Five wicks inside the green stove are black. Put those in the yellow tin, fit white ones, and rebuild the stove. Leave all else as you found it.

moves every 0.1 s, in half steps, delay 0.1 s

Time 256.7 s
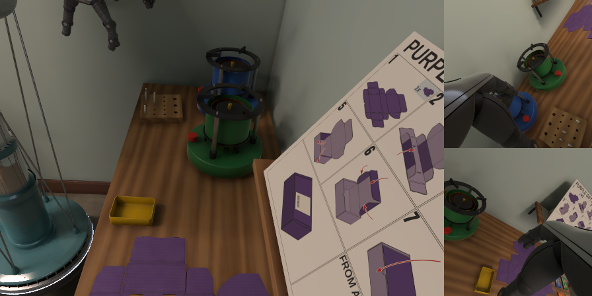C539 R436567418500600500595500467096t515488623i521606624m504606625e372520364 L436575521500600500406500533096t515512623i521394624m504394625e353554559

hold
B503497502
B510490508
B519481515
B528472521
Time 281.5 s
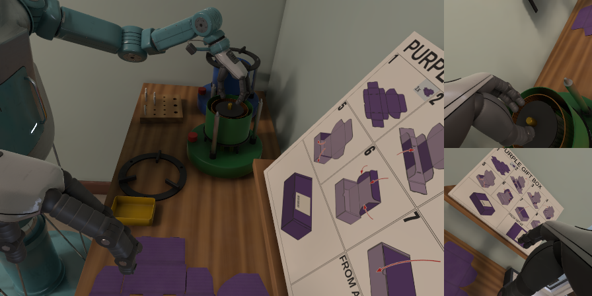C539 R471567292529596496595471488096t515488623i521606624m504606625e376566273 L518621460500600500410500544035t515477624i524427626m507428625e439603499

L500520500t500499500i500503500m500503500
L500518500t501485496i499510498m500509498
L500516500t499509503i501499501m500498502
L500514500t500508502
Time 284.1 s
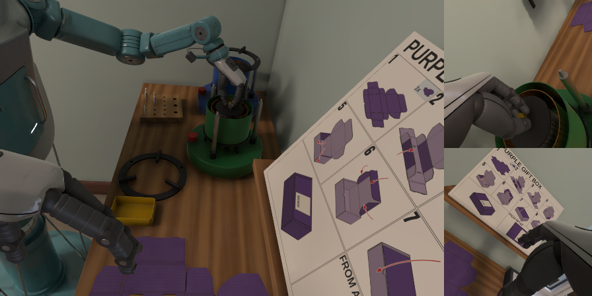C539 R471567292529596496595471488096t515488623i521606624m504606625e376566273 L518625460500600500410500544005t516465624i524445625m506443626e437605499

L475424485500518500500
L452430472500526500500
L429448460500532500500t500490497i499504498m499506497
L417468455500534500500t500489496i498505498m499507497
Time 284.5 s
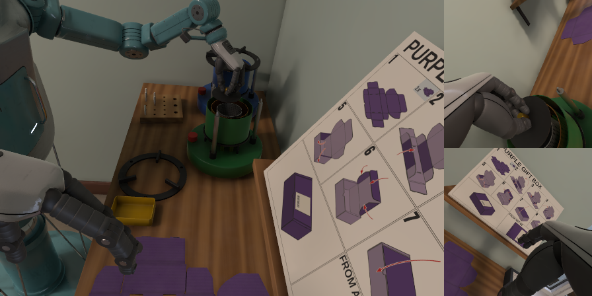C539 R471567292529596496595471488096t515488623i521606624m504606625e376566273 L515613458500600500415500552005t516465624i524445625m506443626e439600499

L416490453501536502500t500487496
L419504454501538502500t500488496
L425520457499538503500
L432540463499538503500i499506498m500508496
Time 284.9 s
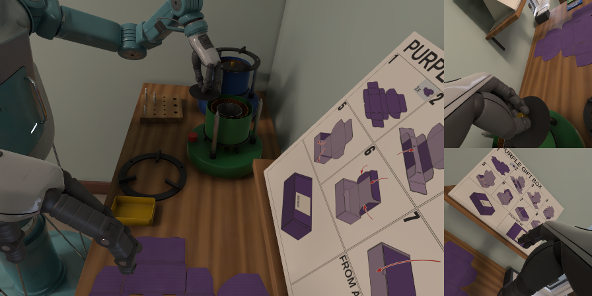C539 R471567292529596497595471488096t515488623i521606624m504606625e376566273 L496607447501600501433500574004t516464624i523445625m506443626e437602502

L443556467499536503500
L452566472501536502500t499491497i499505498m500507497
L458572475500538500500t499492498i499503499m500506498
L459574477498538501500
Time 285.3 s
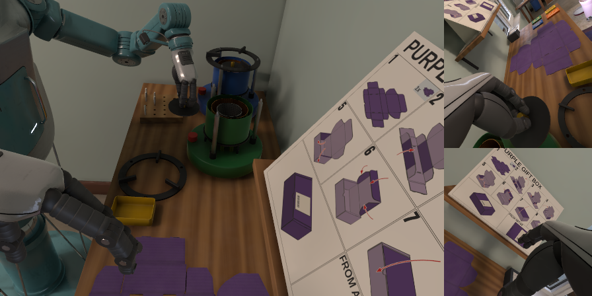C539 R471567292529596497595471488096t515488623i521606624m504606625e376566273 L483618440500600501455499589004t516464624i524446625m506443626e432609503

L459574477498536501500
L458576475500536500500m500506497
L455580474500536500500
L452584473501538502500
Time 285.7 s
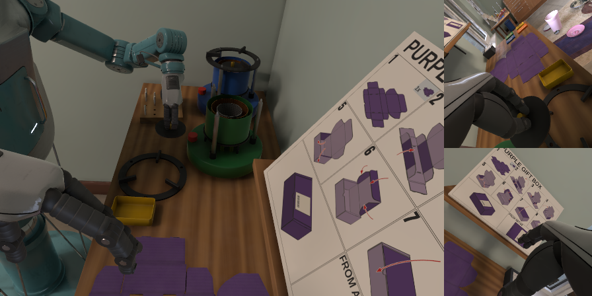C539 R471567292529596496595471488096t515488623i521606624m504606625e376566273 L474634435500600500481500598005t516464624i524446625m506443626e426617503

L455588474501536502500
L461594478500532500500
L470594483500526500500
L482586489500518500500
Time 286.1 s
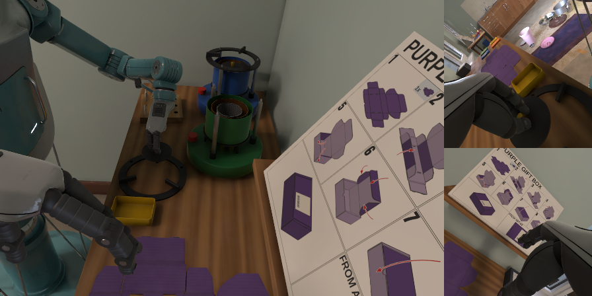C539 R471567292529596496595471488096t515488623i521606624m504606625e376566273 L465652430500600500507500600005t516464624i524446625m506443626e421623501

L491568495500510500500t499490497i499504499m500507497
L497548499t499488496i499505498m500507496
L500534500m500508496
L500526500t499492497i500502499m500506497
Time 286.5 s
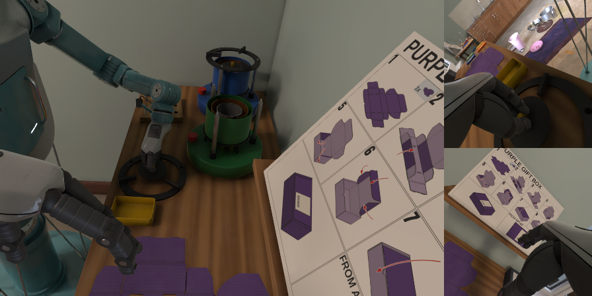C539 R471567292529596496595471488096t515488623i521606624m504606625e376566273 L463667428500600501516500599005t516464624i524446625m506443626e418627499

L500518500
hold
hold
hold
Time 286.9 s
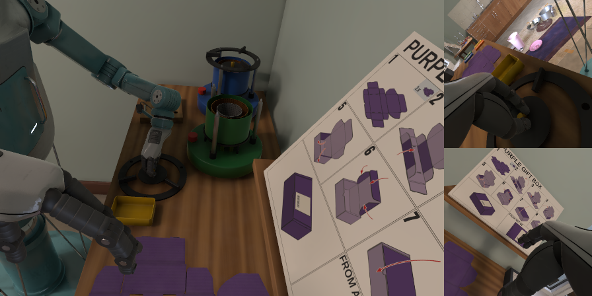C539 R471567292529596496595471488096t515488623i521606624m504606625e376566273 L463672428500600500516500599005t515465624i524446625m507443626e417628498

L500500500t499496499i499501500m500503499
Lt500501500i499500500m500501500
Li500499500m500499500
Lt500501500i500498500m500498500
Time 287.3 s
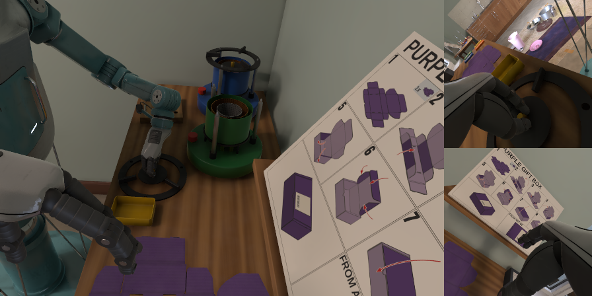C539 R471567292529596496595471488096t515488623i521606624m504606625e376566273 L463671428500600500516500599006t515466624i524445625m507443626e417628498

Lt500501500i501498500m500497500
Lt500502500i500497500m500497500
Lt500508500i500490500m500491500
Lt500509500i500488500m500490500
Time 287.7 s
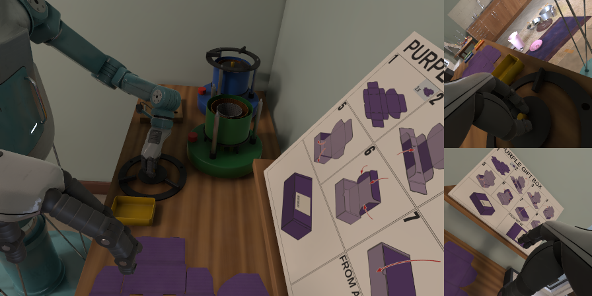C539 R471567292529596496595471488096t515488623i521606624m504606625e376566273 L463671428500600501516499599011t515468624i524443625m507440626e417628498

Lt500506500m500493499
Li500495500
hold
hold
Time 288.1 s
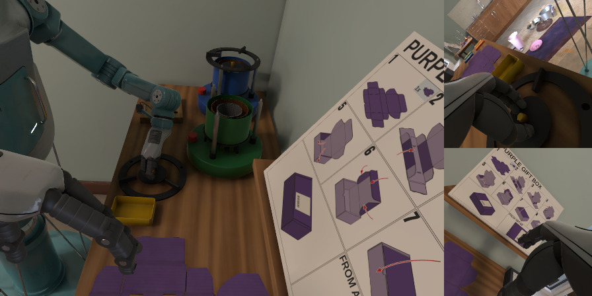C539 R471567292529596496595471488096t515488623i521606624m504606625e376566273 L463671428500600501516499599029t515475624i524431625m507431625e417628498

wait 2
L500492500
L500476500
L504452505497496499500
L510430513496484500500
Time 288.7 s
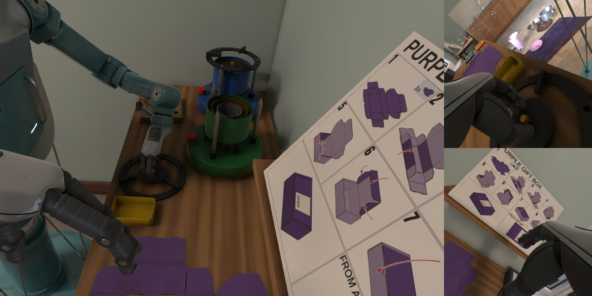C539 R471567292529596496595471488096t515488623i521606624m504606625e376566273 L463669428500600501515499599030t515476624i524431625m507431625e417628499

L517424527494474501500
L525432539494468501500
L529444544492464502500
L532452545491462500500
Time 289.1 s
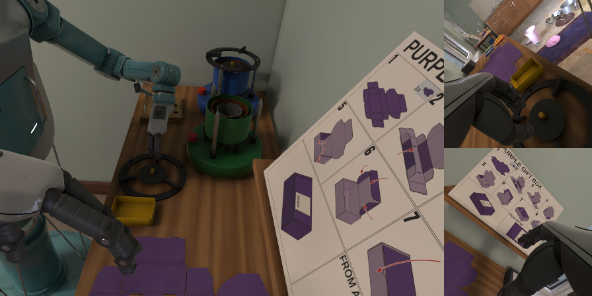C539 R471567292529596497595471488096t515488623i521606624m504606625e376566273 L467653435500600496496504600030t515476624i524431625m507431625e417624505

L530454541493464499500
L527456540493464499500
L527458538492462497500
L527460538492462497500
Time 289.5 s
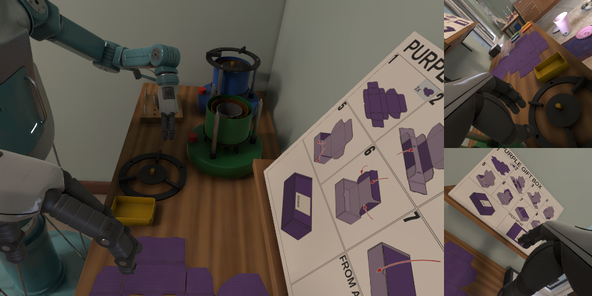C539 R471567292529596497595471488096t515488623i521606624m504606625e376566273 L473643443503599490469510595030t515476624i524431625m507431625e414621511

L526460537492464497500e482494517
L526460537493464494500e483494515
L524460537493464494500e485494516
L525460539493464494500
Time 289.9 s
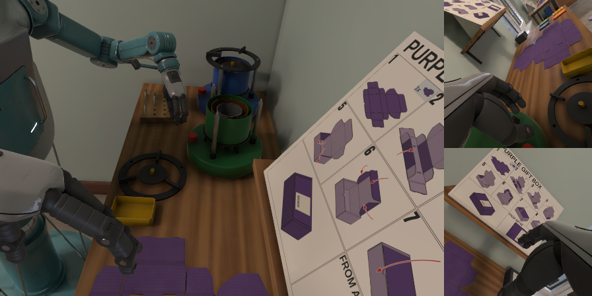C539 R471567292529596497595471488096t515488623i521606624m504606625e376566273 L479635451509599486445516582030t515476624i524431625m507431625e410619516

L527458538496464495500
L527458538496462495500
L527456540495462494500
L528456542495464494500
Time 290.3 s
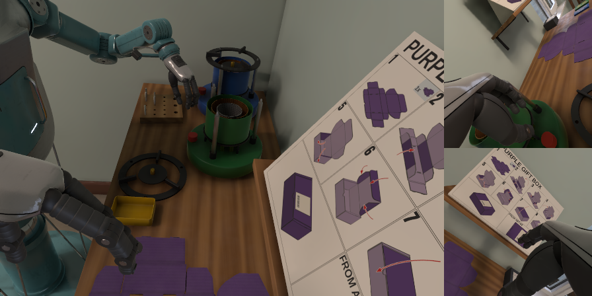C539 R471567292529596496595471488096t515488623i521606624m504606625e376566273 L485626459516598486426522563030t515476624i524431625m507431625e408617519

L533456547497464493500
L536454549497464493500
L533458547497470493500
L526470537497480495500
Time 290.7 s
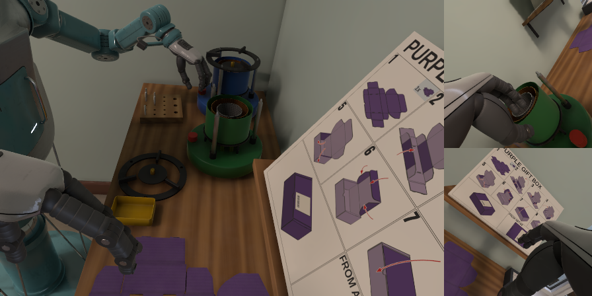C539 R471567292529596496595471488096t515488623i521606624m504606625e376566273 L492616469525596488413528542030t515476624i524431625m507431625e409615520

L516482521501488497500
L506492508
hold
hold
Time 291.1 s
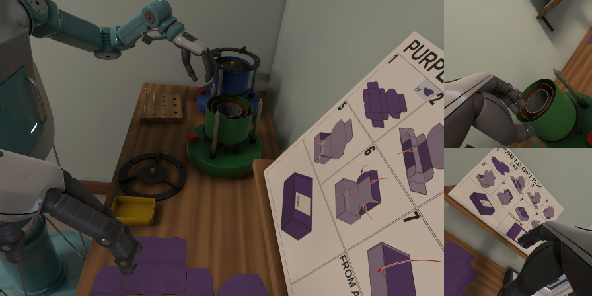C539 R471567292529596496595471488096t515488623i521606624m504606625e376566273 L495613473527596490411529535030t515476624i524431625m507431625e410613521

L507512492t500496500i500503500m500502500
L518526481t500494500i500505500m500504500
L530542469t500494500m500504500
L534554464497500499500t500495500i500505500m500504500
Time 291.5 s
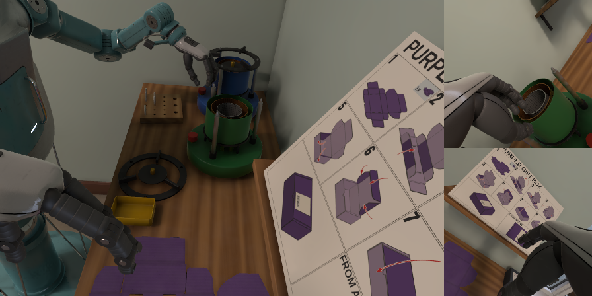C539 R471567292529596496595471488096t515488623i521606624m504606625e376566273 L497616471527596490411529535023t515472625i524434625m507434625e411615519

L524554476t500496500i500505500m500504500
L507544490m500504500
L494528501t501488496i499506498m499505498
L489518505t500499500i500501500m500501500
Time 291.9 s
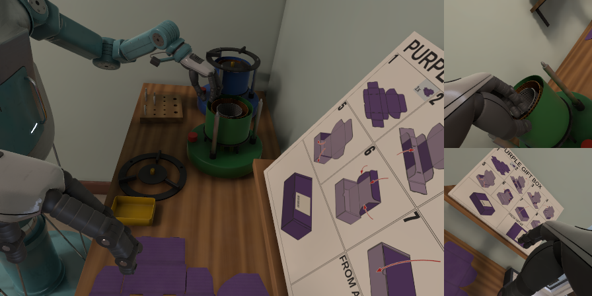C539 R471567292529596496595471488096t515488623i521606624m504606625e376566273 L501626466527595489411530535013t515467624i524440625m507438625e412620514

L491514504m500500501
L495516503i500498501
L498518501
L498516501m500501500
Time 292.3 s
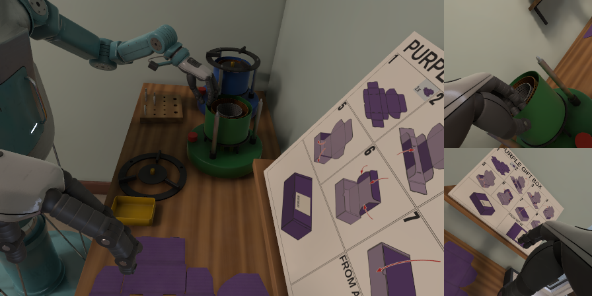C539 R471567292529596496595471488096t515488623i521606624m504606625e376566273 L500629467528595489411530534012t515466624i524439626m507439625e409621515

L499512498
Li500501500
L500508500501500502500
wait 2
L502508499t500495500i500502499
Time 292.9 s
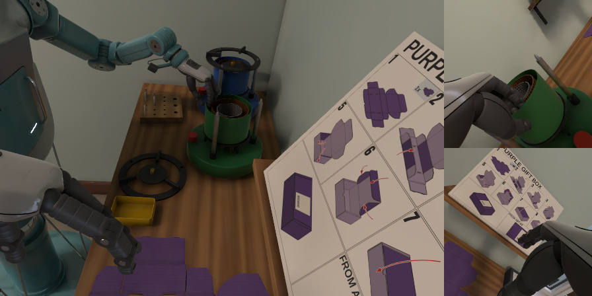C539 R470567292529596496595471488096t515488623i521606624m504606625e376566273 L500631467529595489411531534012t515466625i524439626m507440625e408622515

L504508498
L505508497t500495500
L505508497t500495500
L505508497t500495500i500499500
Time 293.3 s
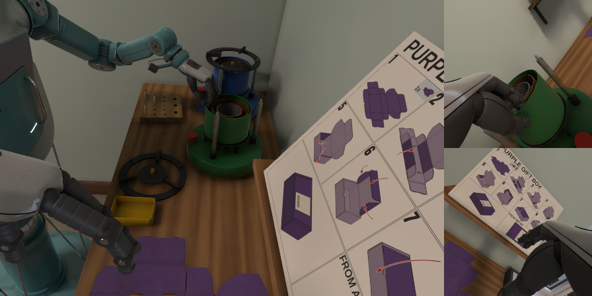C539 R470567292529596496595470488096t515488623i521606624m504606625e376566273 L500630467529595489411531534005t516461625i524441625m506442624e408622515

L504508498t501489496i499505499m500503499
L502506499500500500500t503472486i497514495m499511495
L502504499498500496500t507459471i496522490m498519489
L500498500495500489500t507457468i496522489m498522487
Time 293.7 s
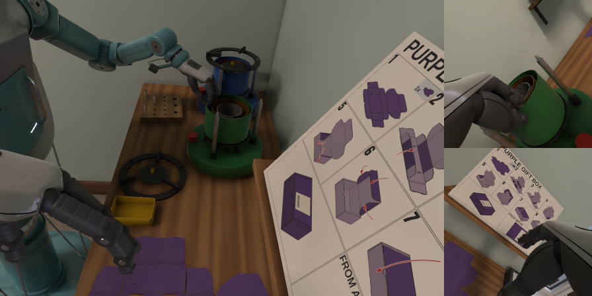C539 R470567292529596496595470488096t515488623i521606624m504606625e376566273 L500630467530595489412532534000t516456623i523443624m506443624e409622515

L498488501492500482500i497524488m498523486
L498470501493500479500t507460471
L498448501493500479500t506461471i497525487m498524485
L498418501493500485500
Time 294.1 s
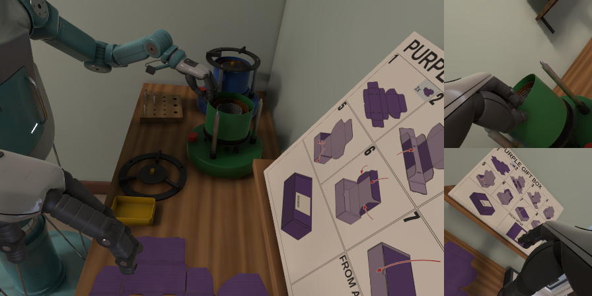C539 R471567292529596496595471488096t515488623i521606624m504606625e376566273 L501628467539591485415542533000t517453622i523442625m506443624e404624515

L498396501
L500386500t504462472e554458506
L501388497e557456500
L503398492
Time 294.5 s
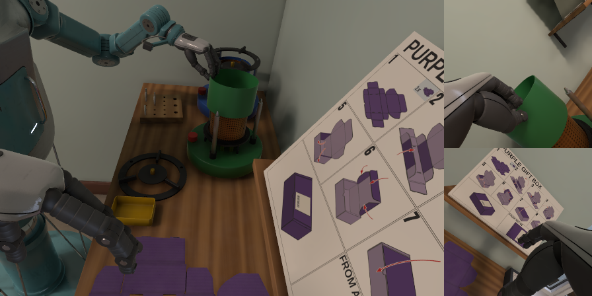C539 R471567292529596496595471488096t515488623i521606624m504606625e376566273 L501605467544588482418548531000t517453622i523442625m506443624e410618517

L507414481500498500500
L516436464500496500500
L526458446499496498500t503462473i496526486
L536478426499494498500
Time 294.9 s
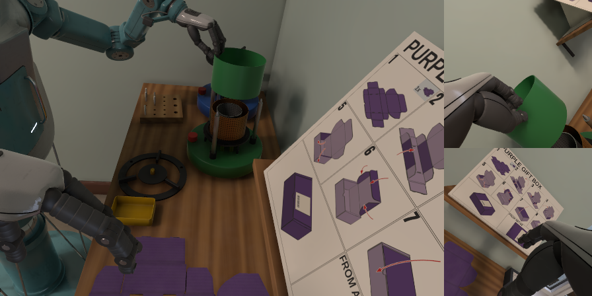C539 R471567292529596496595471488096t515488623i521606624m504606625e376566273 L502590463544588483417547530000t517453622i523442625m506443624e423609514

L542496410499494498500
L545512402501494497500
L545526402501492497500
L543544407499490498500
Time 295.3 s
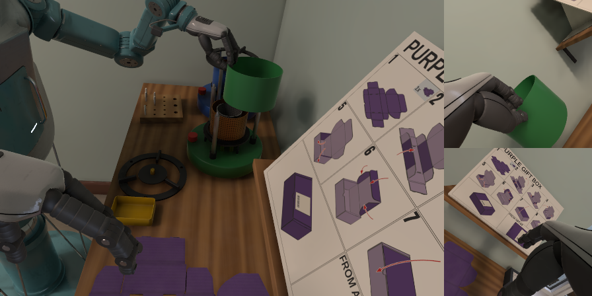C539 R471567292529596496595471488096t515488623i521606624m504606625e376566273 L512589442545588486416547526000t517453622i523442625m506443624e435608499

L539560414499492498500t503463474m498524484
L534578427499492498500
L528590436500492500500
L525596444500492500500
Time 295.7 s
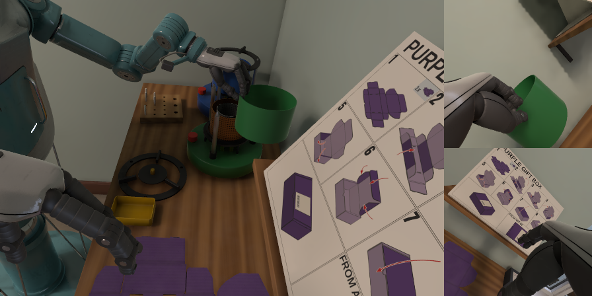C539 R471567292529596496595471488096t515488623i521606624m504606625e376566273 L520603425546588489414547521000t517453622i523442625m507443624e439612484

L525598444499492498500
L526598446499492498500t502463475
L524600447499492498500
L519602456499492498500e486522456
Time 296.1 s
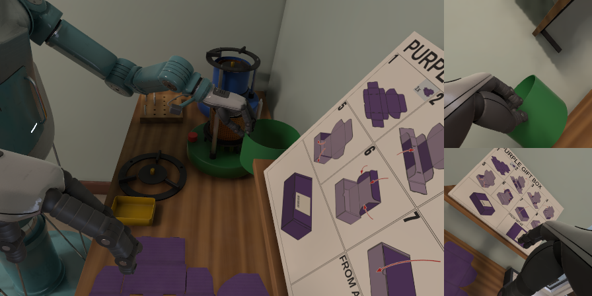C539 R471567292529596496595471488096t515488623i521606624m504606625e376566273 L526623414546588491413547516000t517453622i523442625m507443624e436619473

L515600465500494500500
L510590480500496500500
L504576489
L500552496499498498500t501463475m498525484
